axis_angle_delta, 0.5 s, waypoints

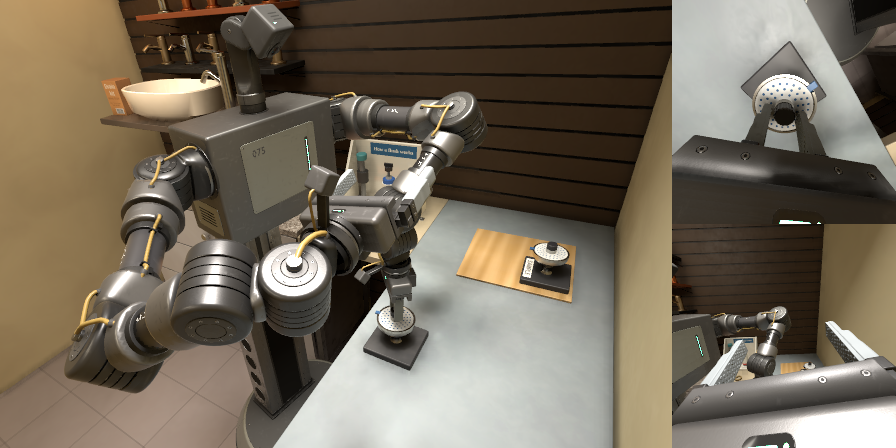R 554 -147 586, -20 97 17, 97 16 19, 110. L 415 59 121, 0 0 -100, -77 64 0, 35. Base. Camera 853 -527 803, -63 59 -50, 72 69 -9

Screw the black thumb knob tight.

right position: 0.0 0.0 0.0
left position: 0.0 0.0 -0.1; rotation: 0.00 0.00 1.00 66.5; gripper: 3.4
base: 0.0 0.0 0.0
